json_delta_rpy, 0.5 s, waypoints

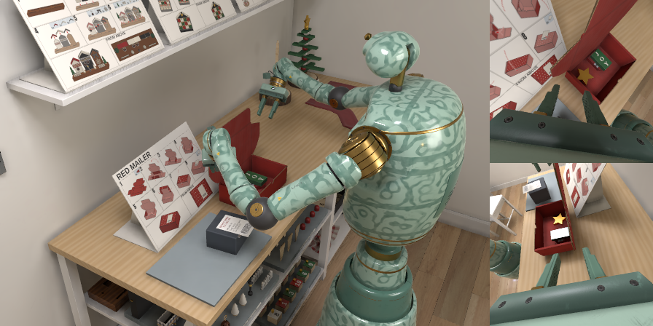R 611 -242 225, 0 71 -71, 100 0 0, 43. L 560 166 203, 26 -48 -84, -83 -55 5, 45. Base. Camera -242 1354 1143, 43 -72 -54, -86 -52 1

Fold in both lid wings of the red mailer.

{"right": {"position": {"x": 0.0, "y": -0.1, "z": -0.1}}, "left": {"position": {"x": 53.9, "y": 31.8, "z": 21.7}, "rotation": {"roll": -8.8, "pitch": -8.9, "yaw": -32.7}}}
